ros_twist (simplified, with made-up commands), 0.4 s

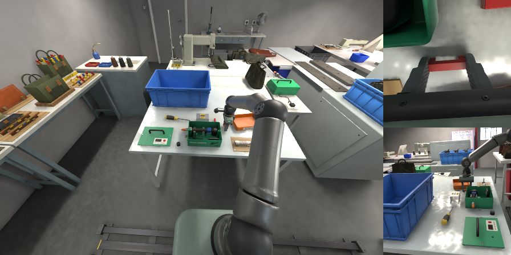R 679 -82 21, 0 0 -100, 100 -2 0, 49. Base. Camera 13 152 704, 69 2 -72, 2 -100 0

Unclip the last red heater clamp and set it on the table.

twist: {linear: {x: 0.000, y: 0.000, z: -0.012}, angular: {x: 0.00, y: 0.00, z: 0.00}}
gripper: {position: 0.039}
cmd_vel: {linear: {x: 0.000, y: 0.000}, angular: {z: 0.000}}
